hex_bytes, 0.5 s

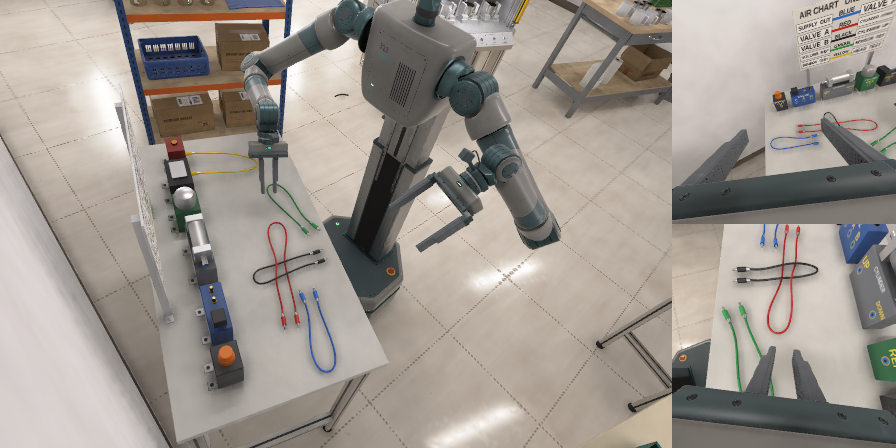R -67 1048 991, 10 88 -47, -98 0 -21, 30. L 295 726 619, -72 60 -34, -35 11 93, 128. Base. Camera 1153, 13 76 63, 99 -16 0

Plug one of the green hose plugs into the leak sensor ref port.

A2B4F99AAA0B7FD44CC4C800800800800800800000800800800
